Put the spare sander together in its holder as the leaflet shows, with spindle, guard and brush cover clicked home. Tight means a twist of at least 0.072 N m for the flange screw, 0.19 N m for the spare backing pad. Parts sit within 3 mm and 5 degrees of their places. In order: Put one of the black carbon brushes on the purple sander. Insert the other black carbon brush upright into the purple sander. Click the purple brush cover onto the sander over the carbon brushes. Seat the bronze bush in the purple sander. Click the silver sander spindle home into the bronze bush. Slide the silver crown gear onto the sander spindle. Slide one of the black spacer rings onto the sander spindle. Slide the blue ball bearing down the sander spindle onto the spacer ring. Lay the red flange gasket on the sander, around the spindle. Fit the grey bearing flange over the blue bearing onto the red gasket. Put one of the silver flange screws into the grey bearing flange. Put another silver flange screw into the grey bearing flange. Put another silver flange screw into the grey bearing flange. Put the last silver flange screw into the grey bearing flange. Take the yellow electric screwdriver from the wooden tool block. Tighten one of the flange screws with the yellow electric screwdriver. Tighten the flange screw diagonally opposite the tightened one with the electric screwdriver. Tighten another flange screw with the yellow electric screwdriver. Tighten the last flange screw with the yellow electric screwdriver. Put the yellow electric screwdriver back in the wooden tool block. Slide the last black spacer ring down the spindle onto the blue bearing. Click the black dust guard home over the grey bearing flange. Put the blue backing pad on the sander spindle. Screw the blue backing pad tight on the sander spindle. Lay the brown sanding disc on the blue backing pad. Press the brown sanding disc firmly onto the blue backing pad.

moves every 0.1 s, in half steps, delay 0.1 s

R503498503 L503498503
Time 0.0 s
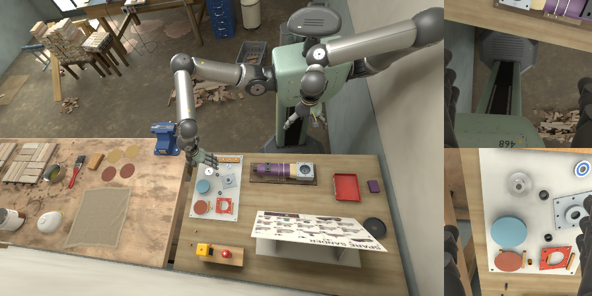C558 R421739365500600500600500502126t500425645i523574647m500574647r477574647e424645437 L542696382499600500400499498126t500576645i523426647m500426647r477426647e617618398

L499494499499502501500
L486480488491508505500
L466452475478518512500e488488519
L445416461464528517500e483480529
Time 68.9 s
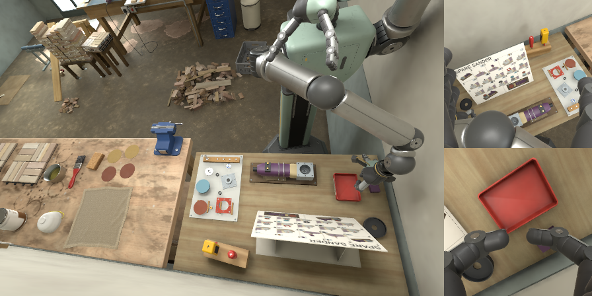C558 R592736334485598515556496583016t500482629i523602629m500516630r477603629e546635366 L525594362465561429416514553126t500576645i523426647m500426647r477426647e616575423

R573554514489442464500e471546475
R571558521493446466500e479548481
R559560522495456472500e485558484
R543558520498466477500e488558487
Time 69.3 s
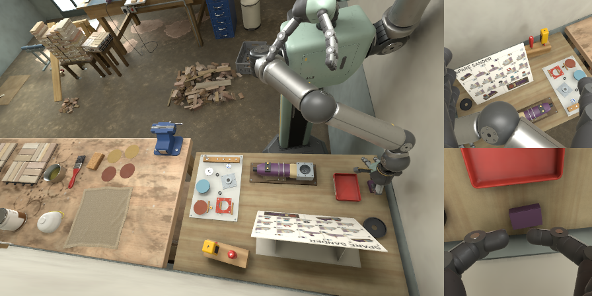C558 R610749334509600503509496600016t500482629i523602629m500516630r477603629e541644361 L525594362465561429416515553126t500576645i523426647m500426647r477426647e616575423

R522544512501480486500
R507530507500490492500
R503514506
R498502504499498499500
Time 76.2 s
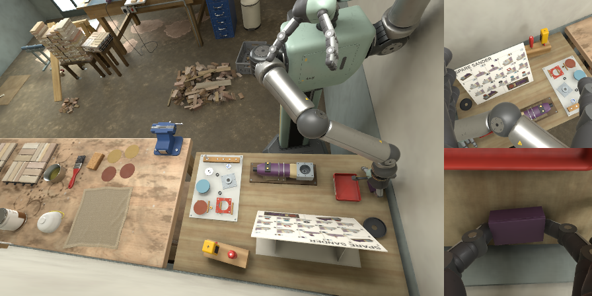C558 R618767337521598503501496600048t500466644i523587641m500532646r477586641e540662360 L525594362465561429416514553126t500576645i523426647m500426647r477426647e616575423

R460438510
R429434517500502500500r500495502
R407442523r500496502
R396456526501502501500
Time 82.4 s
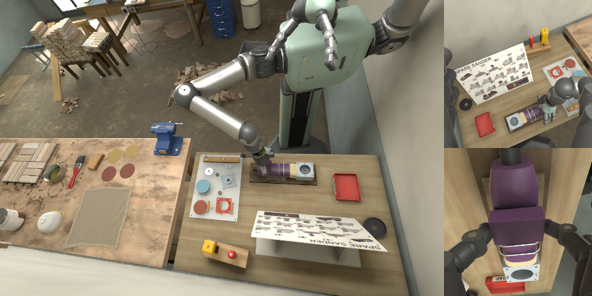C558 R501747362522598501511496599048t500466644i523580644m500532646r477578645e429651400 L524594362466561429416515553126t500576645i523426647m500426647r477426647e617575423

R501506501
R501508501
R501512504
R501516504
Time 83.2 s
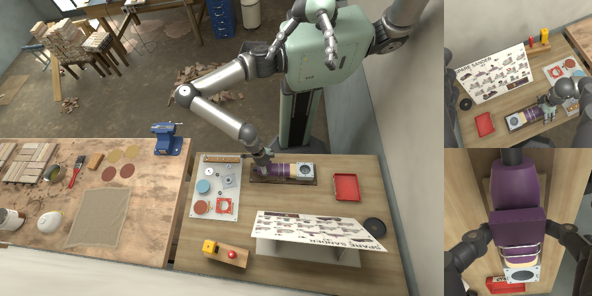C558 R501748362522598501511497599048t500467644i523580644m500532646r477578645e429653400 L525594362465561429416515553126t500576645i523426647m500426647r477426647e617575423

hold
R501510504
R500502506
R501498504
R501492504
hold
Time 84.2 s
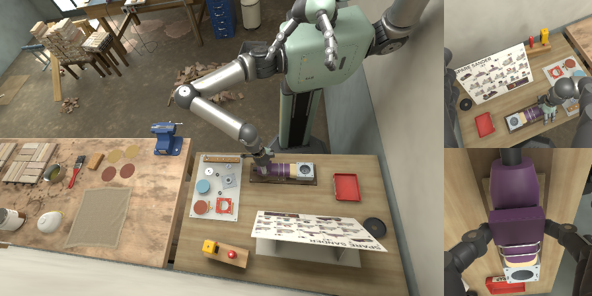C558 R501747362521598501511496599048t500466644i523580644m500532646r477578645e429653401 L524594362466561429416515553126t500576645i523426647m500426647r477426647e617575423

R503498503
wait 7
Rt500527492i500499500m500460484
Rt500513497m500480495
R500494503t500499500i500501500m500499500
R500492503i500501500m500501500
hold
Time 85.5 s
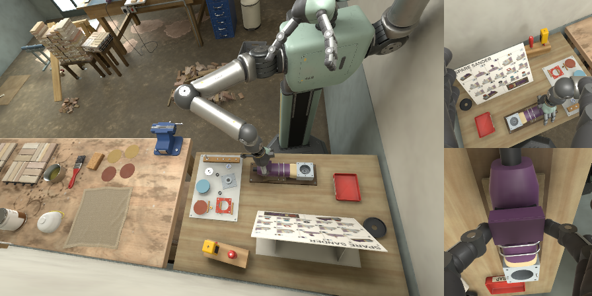C558 R501747362522598502511496599051t500464645i523580644m500533647r477578645e429653401 L525594362466561429416515553126t500576645i523426647m500426647r477426647e617575423

Rt500500499
Rt500499500m500501500
Rt500496500i500503499m500505500r500503499
Rt500491500i500511493m500510500r500513493
Rt500488500i500512493m500512500r500516491
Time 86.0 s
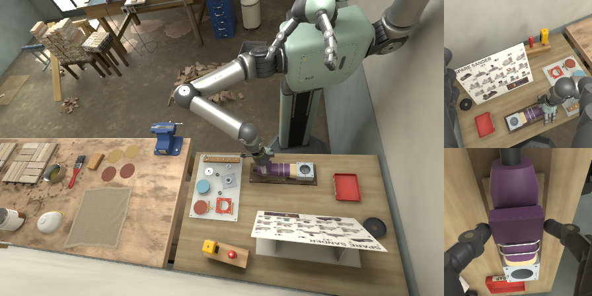C558 R501747362522598502511496599057t500462644i523582644m500536646r477580644e429652401 L524594362466561429416515553126t500576645i523426647m500426647r477426647e617575423

Rt500487500i500516489m500512500r500514492
Rt500488500i500513490m500511500r500512491
Rr500509493
Rr500507494
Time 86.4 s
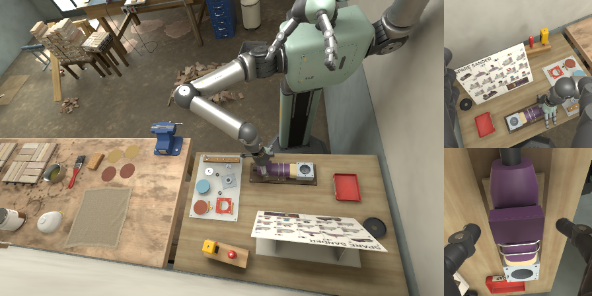C558 R501747362522598502511496599081t500450645i523597634m500548647r477596635e429652401 L524594362466561429416515553126t500576645i523426647m500426647r477426647e617575423

Rt500498500r500506495
hold
hold
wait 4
R503486503
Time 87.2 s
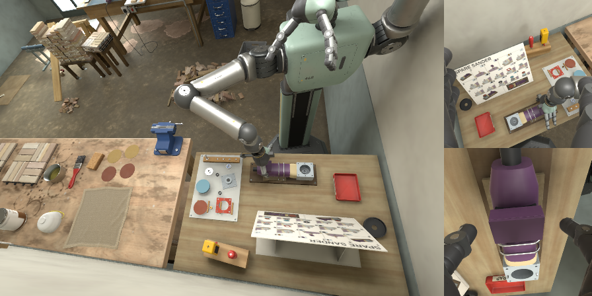C558 R501747362522598501511496599089t500446645i523598633m500552647r477602630e429652401 L524594362466561429416515553126t500576645i523426647m500426647r477426647e617575423

R503468503
R499458496500502500500
R495458486500506500500
R487466460500512503500
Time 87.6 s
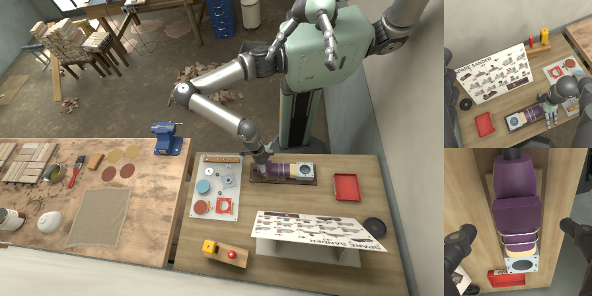C558 R500740361522598501512496599089t500446645i523598633m500552647r477602630e428651402 L524594362466561429416515553126t500576645i523426647m500426647r477426647e617575423

R476476430501520507500
R469486408500528508500
R468494404501532510500e530478453
R468498410501532510500
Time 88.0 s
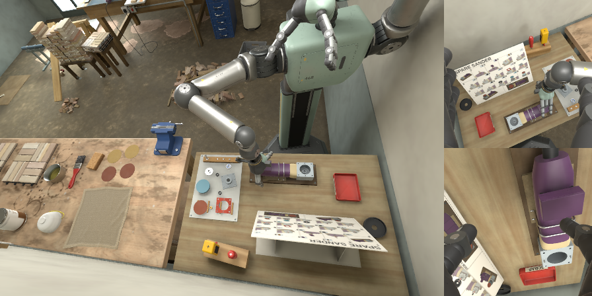C558 R495736345517598498529496596089t500446645i523598633m500552647r477602630e431648397 L524594362466561429416515553126t500576645i523426647m500426647r477426647e617575423

R472498420500526508500
R477502437500520506500
R483506456498512504500
R491506476
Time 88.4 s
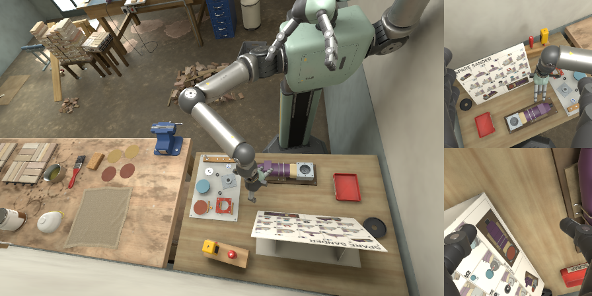C558 R489736329512599497545497589089t500446645i523598633m500552647r477602630e438645388 L525594362465561429416515553126t500576645i523426647m500426647r477426647e617575423

R497502491499502501500
hold
hold
hold
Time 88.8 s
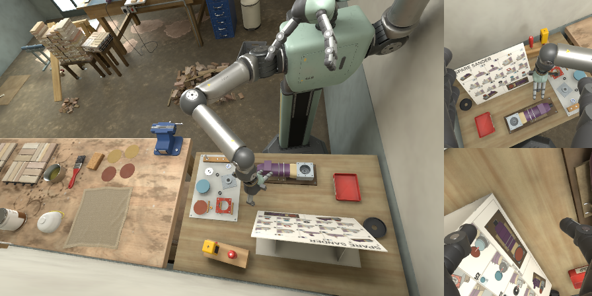C558 R488738326511599497547498588089t500446645i523598633m500552647r477602630e439646386 L524594362466561429416515553126t500576645i523426647m500426647r477426647e617575423

hold
B499497500
B496489500
B492478500
B489467500
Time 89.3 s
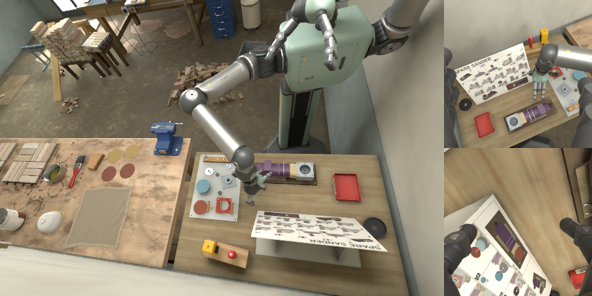C558 R487737326511599497547498588089t500446645i523598633m500552647r477602630e437646387 L524594362465561429416514553126t500576645i523426647m500426647r477426647e615575424

B486458499
B483450499
B482447500
B481444500
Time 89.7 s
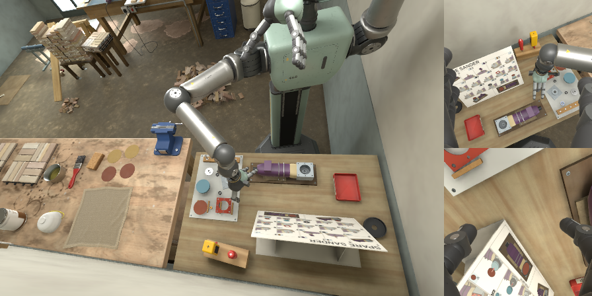C558 R468737331511599496547498588089t500446645i523598633m500552647r477602630e419646392 L505594368465561429417515553126t500576645i523426647m500426647r477426647e597575428

B481446499
B483449499
B485453500
B487461500
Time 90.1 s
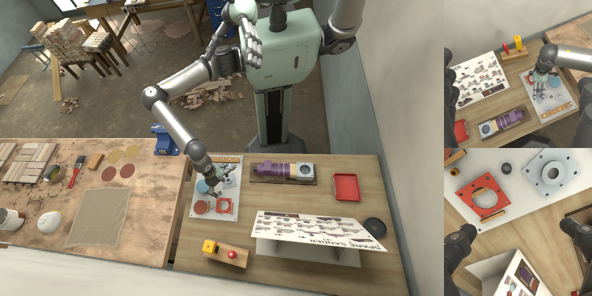C558 R443738338511599496547498588089t500446645i523598633m500552647r477602630e395646398 L480594374465561429417515553126t500576645i523426647m500426647r477426647e573575435

B489470500
B493480500
hold
hold
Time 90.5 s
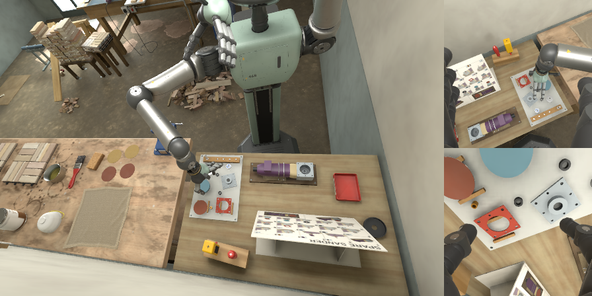C558 R429738342512599496547498588089t500446645i523598633m500552647r477602630e381646402 L466594378466561429417515553126t500576645i523426647m500426647r477426647e560575438

hold
hold
hold
hold
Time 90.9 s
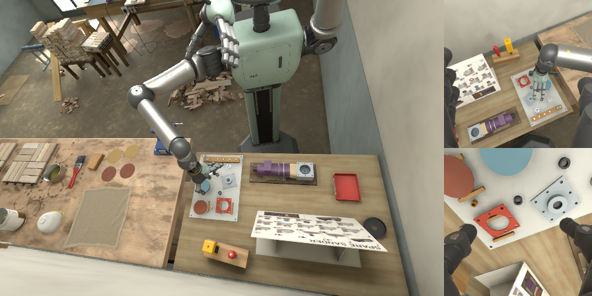C558 R431737341511599497547498588089t500446645i523598633m500552647r477602630e381646402 L468594377465561429416514553126t500576645i523426647m500426647r477426647e560575438

hold
hold
hold
hold
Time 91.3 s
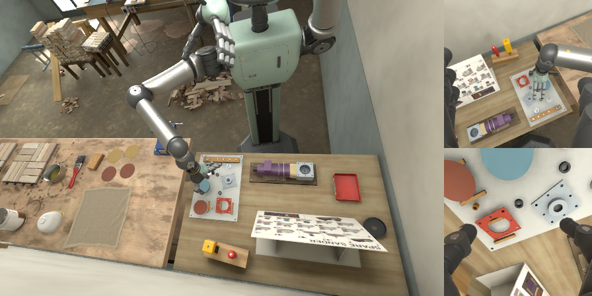C558 R429738342511599496547498588089t500446645i523598633m500552647r477602630e381646402 L466594378465561429417515553126t500576645i523426647m500426647r477426647e559575439

R494496481501504501500
R482496457500510503500
R473510427501520504500
R465526404503530509500
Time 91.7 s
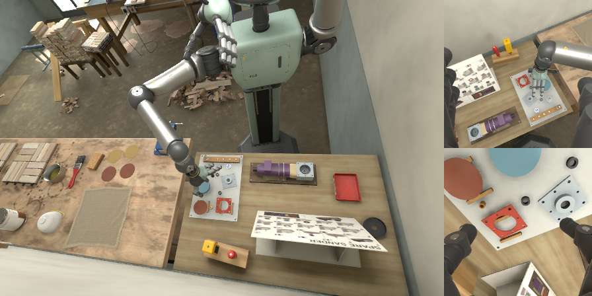C558 R428737337510599496550498586089t500446645i523598633m500553647r477602630e383645400 L467594378465561429416515553126t500576645i523426647m500426647r477426647e559575438

R463540395504536510500
R467550400504536510500
R475556423504530510500
R481556447501522507500
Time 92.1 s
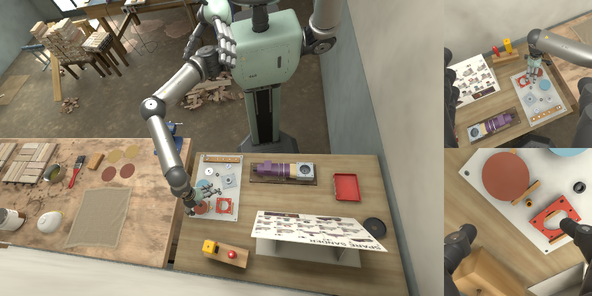C558 R420746315504600499570498572089t500446645i523598633m500553647r477602630e399650384 L467594377465561429416515553126t500576645i523426647m500426647r477426647e559575438

R488548473500514506500
R495534491500508503500
R500516500
hold
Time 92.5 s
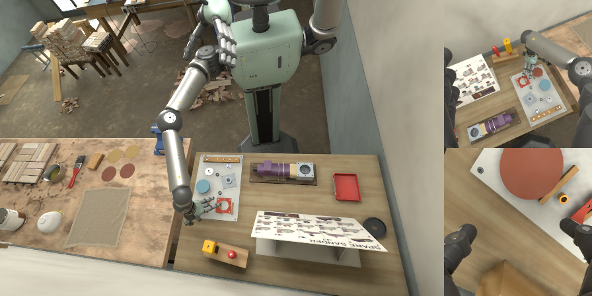C558 R417756307500600501578499563089t500446645i523598633m500553647r477602630e412659377 L467594378465561429417515553126t500576645i523426647m500426647r477426647e559575439

R503498503499500501500
hold
Ri500500499
Ri500493505
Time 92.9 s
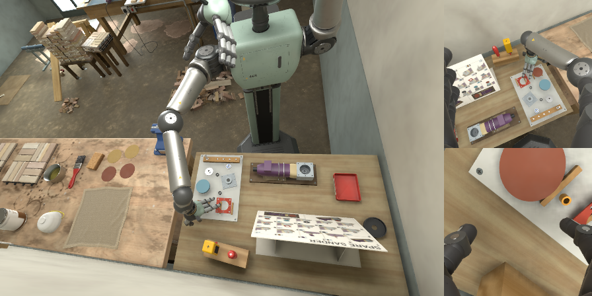C558 R417758307500600500578500562089t500446645i523598633m500553647r477602630e412659377 L467594378465561429417515553126t500576645i523426647m500426647r477426647e559575439

Ri500490507
hold
hold
hold
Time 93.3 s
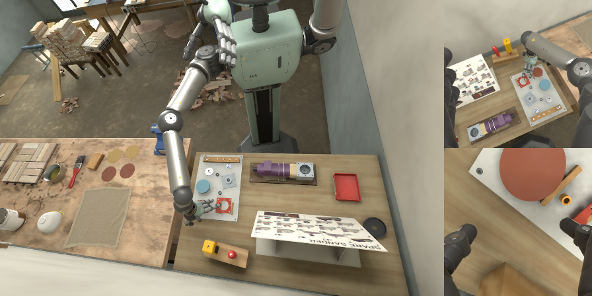C558 R417758307500600500578500562089t500446645i523587641m500553647r477602630e412659377 L467594378465561429417515553126t500576645i523426647m500426647r477426647e559575439

hold
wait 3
R501510504
R501524504
R501532504i500505497
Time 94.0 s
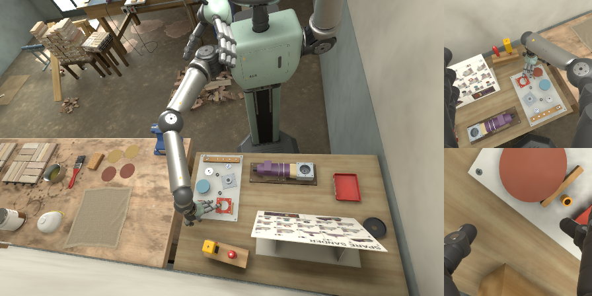C558 R417759307500600500578500562089t500446645i523583644m500553647r477602630e412660377 L467594378465561429417515553126t500576645i523426647m500426647r477426647e559575439

R501530504
R501522504
R503514503i500502499
R503506503
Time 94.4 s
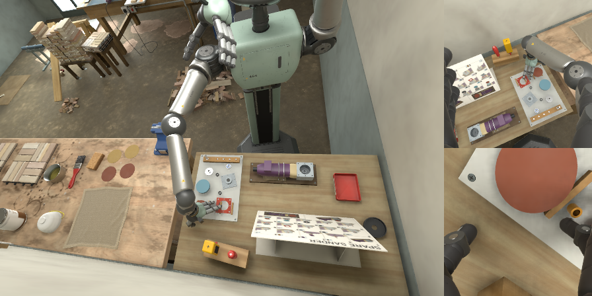C558 R417766307500600500578500562089t500446645i523586642m500553647r477602630e413664376 L467594378465561429417515553126t500576645i523426647m500426647r477426647e559575439

hold
Ri500499500
hold
Ri500498501
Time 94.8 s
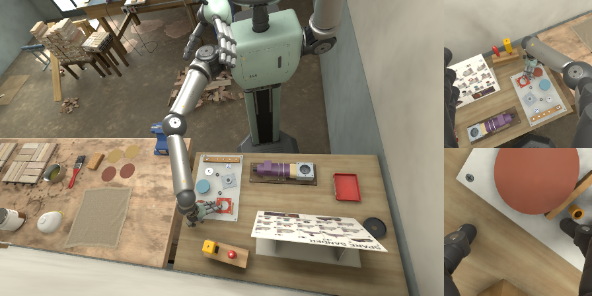C558 R417766307500600500578500562090t500445645i523585643m500553647r477602630e414665376 L467594378465561429417515553126t500576645i523426647m500426647r477426647e559575439

Ri500494502
Ri500493503
hold
R501496504i500495502
hold
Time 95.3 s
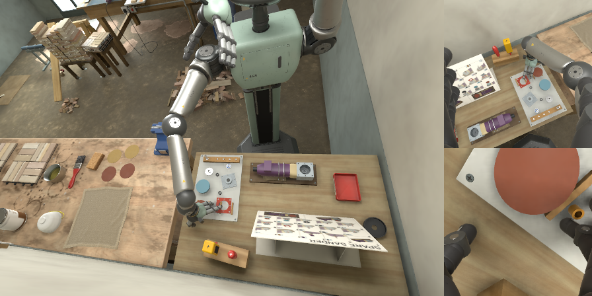C558 R417766307500600500578500562089t500445645i523578645m500553647r477602630e414665376 L467594378465561429417515553126t500576645i523426647m500426647r477426647e559575439

hold
Ri500499500
Ri500498499
hold
Ri500497500
Ri500494501
Ri500493501
